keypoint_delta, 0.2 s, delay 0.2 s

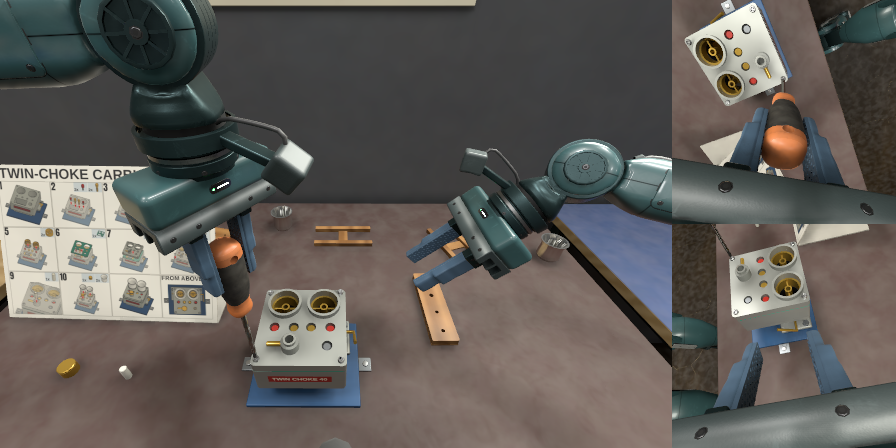R 117 300 299, -72 70 0, 0 -1 100, 43. L -108 223 218, 0 100 0, -60 0 -80, 31. Base. Head 0 37. Camera 519, 0 60 80, 100 0 0

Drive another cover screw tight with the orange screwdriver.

R500500500 L501500502537500521463499477 B500500500
